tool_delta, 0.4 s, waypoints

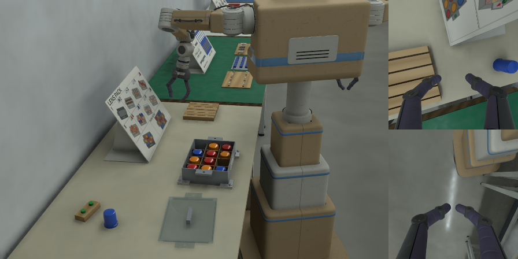R 710 837 2005, -1 100 0, -99 -1 11, 8, tips 0 -13 146, 0 12 146. L -115 848 1991, -21 97 -10, -92 -16 36, 48, tips 0 33 146, 0 -32 147. Base. Camera 933, -2 46 89, 100 4 0

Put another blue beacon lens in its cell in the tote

R500500500500500500501i500500500 L500554512493490446501t500500500i500500500 B500500500
